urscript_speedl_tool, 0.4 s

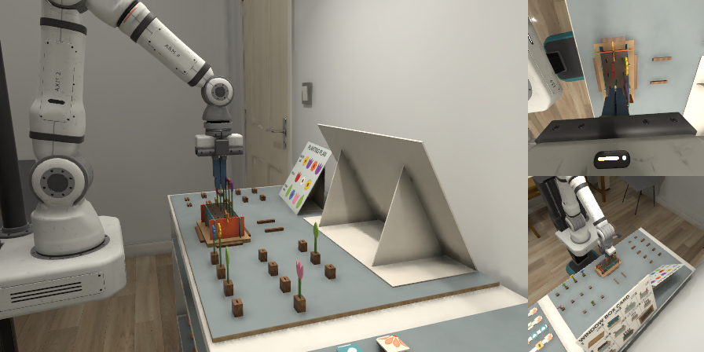R -113 220 947, -1 100 -1, 95 1 30, 1. Camera 359, 0 21 98, 100 1 0

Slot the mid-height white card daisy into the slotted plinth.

speedl(in_tool([-0.002, 0.001, 0.030, 0.00, 0.00, 0.00]), a=5)
rq_move(255)
